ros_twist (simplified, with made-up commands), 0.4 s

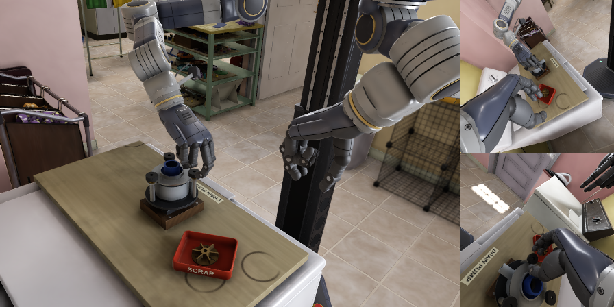R 478 45 149, 0 0 -100, -11 99 0, 28, tips 15 25 125, 23 68 125, 6 68 125, -10 41 65, -22 39 59. L 483 324 273, 0 0 -100, 0 100 0, 29, tips 15 -24 124, 24 -69 125, 6 -69 125, -10 -40 66, -21 -40 59. Base. Camera 913 550 567, -64 -59 -49, -71 70 7

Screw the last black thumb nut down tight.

right_twist: {linear: {x: 0.001, y: 0.001, z: -0.009}, angular: {x: -0.01, y: 0.00, z: 1.98}}
right_gripper: {position: 0.028}
right_thumb: {thumb_x: 0.000, thumb_y: 0.000, thumb_z: 0.000}
right_index: {index_x: 0.000, index_y: 0.000, index_z: 0.000}
right_middle: {middle_x: 0.000, middle_y: 0.000, middle_z: 0.000}
right_ring: {ring_x: 0.000, ring_y: -0.002, ring_z: 0.003}
right_little: {little_x: 0.000, little_y: 0.000, little_z: 0.000}
left_twist: {linear: {x: 0.000, y: 0.001, z: 0.000}, angular: {x: 0.00, y: 0.00, z: 0.00}}
left_gripper: {position: 0.029}
left_thumb: {thumb_x: 0.000, thumb_y: 0.000, thumb_z: 0.000}
left_index: {index_x: 0.000, index_y: 0.000, index_z: 0.000}
left_middle: {middle_x: 0.000, middle_y: 0.000, middle_z: 0.000}
left_ring: {ring_x: 0.000, ring_y: 0.000, ring_z: 0.000}
left_little: {little_x: 0.000, little_y: 0.000, little_z: 0.000}
cmd_vel: {linear: {x: 0.000, y: 0.000}, angular: {z: 0.000}}
